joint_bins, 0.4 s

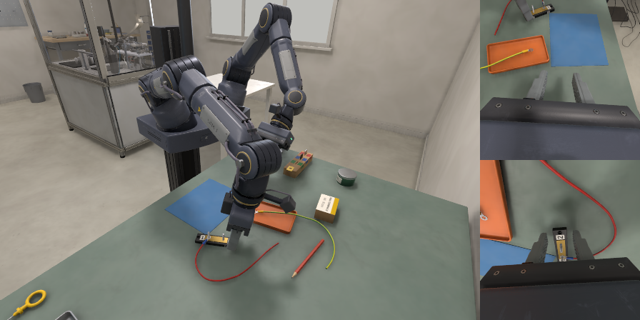R joints 8 69 -10 35 -19 81 136, 632 -359 27, -17 -12 -98, 60 -80 -1, 42. L joints -28 57 -12 86 60 41 67, 511 -141 88, 3 -74 -67, -100 -4 0, 42. Torso joints 538. Camera 934 -650 489, -60 61 -51, 70 71 2

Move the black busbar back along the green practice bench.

117 102 126 140 129 144 128 97 128 128 128 128 128 128 128 97 128
